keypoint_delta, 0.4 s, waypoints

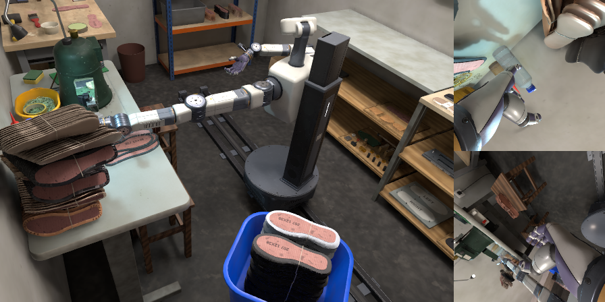R 68 963 1920, -64 -31 -71, -30 94 -15, 47, tips 15 16 124, 21 78 125, 4 78 125, -13 78 122, -28 80 110. L -554 782 1036, -59 -76 -27, 68 -65 35, 96, tips 14 -7 124, 27 -143 96, 5 -159 94, -13 -55 121, -27 -57 109. Base. Camera 1706, 4 65 76, 100 -6 0

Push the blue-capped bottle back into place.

R500500500498504499501496501t500500500i500500500r500500500l500500500 L498501504501499499500500502t500500500i500499500m498507509r500500500l500500500 B500500500
